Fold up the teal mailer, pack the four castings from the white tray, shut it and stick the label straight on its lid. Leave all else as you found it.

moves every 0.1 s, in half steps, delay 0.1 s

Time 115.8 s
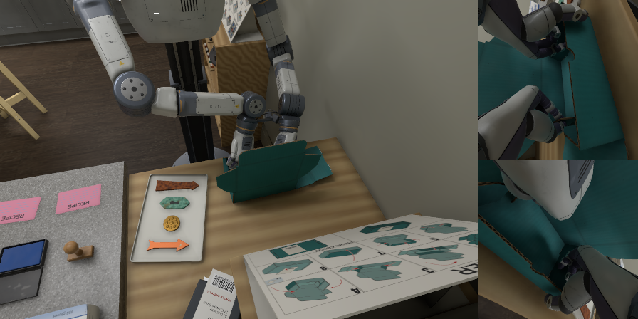C554 R500677371458591505520515403034t515513624i515582625m506543574r490540566l479540559e436608377 L543676363540582459569503572000t515462624i517450625m506455563r490458556l478458551e543637480

R485504491504502498500i500496500e480512498
R478504483504502494500e459522496
R475504482503502497500e463524500
R482506488500502504500i499498500e489518509
R489506494498502510500e502510510
hold
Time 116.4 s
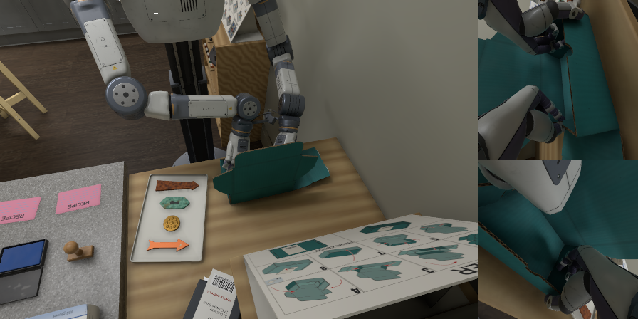C554 R497677368460591506521515403033t515513624i515579626m506543574r490540566l479540559e431612377 L543676363540582459569503572000t514462624i517450625m506455563r490458556l478458551e543637480

R496506500
Ri499500500
hold
L504508498
Ri499501500 L504514498
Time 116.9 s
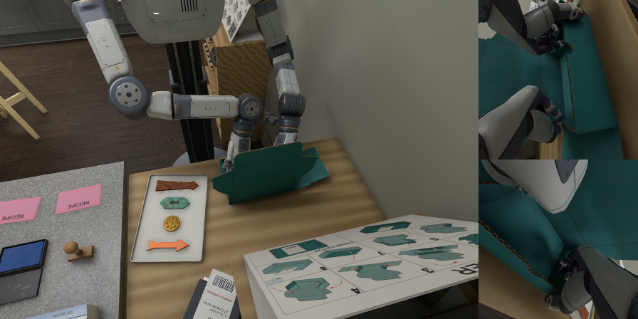C554 R497678368458590505520515403033t515513624i515579626m506543574r490540566l479540559e432612378 L543676363540582459569503572000t514462624i517450625m506455563r490458556l478458551e543637480

L504518498
L502520499
R493504494 L504522498
R491504489e489508500 L504522498
R487504486i499500499e484512503 L504522498503500501500t509478491
